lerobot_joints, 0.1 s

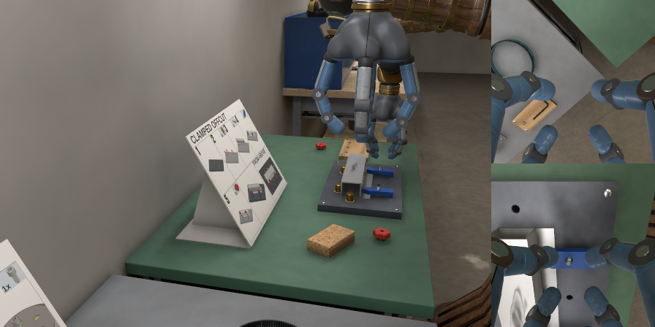R joints 33 85 -107 136 73 -83 -30, 411 -43 917, 1 0 -100, -71 70 -1, 48, tips 0 -35 178, 33 -2 177, -1 33 177, -35 1 178. L joints 0 98 78 107 -101 -99 -18, 438 680 1183, 0 0 -100, 0 -100 0, 60, tips 0 40 179, 40 0 179, 0 -40 179, -39 0 179. Torso joints 343. Base. Camera 395 1501 1397, 27 -91 -33, -96 -28 -1
{"right_j1.pos": 32.7, "right_j2.pos": 84.7, "right_j3.pos": -106.8, "right_j4.pos": 136.4, "right_j5.pos": 73.4, "right_j6.pos": -82.6, "right_j7.pos": -29.8, "right_grip.pos": 25, "right_thumb_x.pos": 0.0, "right_thumb_y.pos": -35.2, "right_thumb_z.pos": 178.2, "right_index_x.pos": 32.9, "right_index_y.pos": -1.7, "right_index_z.pos": 177.3, "right_middle_x.pos": -1.3, "right_middle_y.pos": 32.8, "right_middle_z.pos": 177.4, "right_ring_x.pos": -34.6, "right_ring_y.pos": 1.3, "right_ring_z.pos": 178.2, "left_j1.pos": -0.2, "left_j2.pos": 98.2, "left_j3.pos": 77.5, "left_j4.pos": 106.7, "left_j5.pos": -101.2, "left_j6.pos": -99.4, "left_j7.pos": -18.4, "left_grip.pos": 31, "left_thumb_x.pos": 0.0, "left_thumb_y.pos": 40.0, "left_thumb_z.pos": 178.9, "left_index_x.pos": 39.7, "left_index_y.pos": 0.0, "left_index_z.pos": 178.6, "left_middle_x.pos": -0.1, "left_middle_y.pos": -39.5, "left_middle_z.pos": 178.6, "left_ring_x.pos": -39.3, "left_ring_y.pos": 0.0, "left_ring_z.pos": 178.7, "t1.pos": 342.8, "forward.pos": 0.0, "left.pos": 0.0, "turn_left.pos": 0.0}

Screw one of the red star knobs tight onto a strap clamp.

{"right_j1.pos": 37.2, "right_j2.pos": 87.2, "right_j3.pos": -105.5, "right_j4.pos": 135.8, "right_j5.pos": 76.3, "right_j6.pos": -81.5, "right_j7.pos": -40.0, "right_grip.pos": 27, "right_thumb_x.pos": 0.0, "right_thumb_y.pos": -35.8, "right_thumb_z.pos": 178.2, "right_index_x.pos": 36.0, "right_index_y.pos": -0.6, "right_index_z.pos": 178.5, "right_middle_x.pos": 0.0, "right_middle_y.pos": 36.1, "right_middle_z.pos": 178.6, "right_ring_x.pos": -35.7, "right_ring_y.pos": 0.8, "right_ring_z.pos": 178.6, "left_j1.pos": -0.2, "left_j2.pos": 98.2, "left_j3.pos": 77.5, "left_j4.pos": 106.8, "left_j5.pos": -101.3, "left_j6.pos": -99.4, "left_j7.pos": -18.3, "left_grip.pos": 31, "left_thumb_x.pos": 0.0, "left_thumb_y.pos": 39.9, "left_thumb_z.pos": 178.9, "left_index_x.pos": 40.1, "left_index_y.pos": 0.0, "left_index_z.pos": 178.8, "left_middle_x.pos": 0.0, "left_middle_y.pos": -39.9, "left_middle_z.pos": 178.7, "left_ring_x.pos": -40.2, "left_ring_y.pos": 0.0, "left_ring_z.pos": 178.7, "t1.pos": 342.8, "forward.pos": 0.0, "left.pos": 0.2, "turn_left.pos": 0.0}
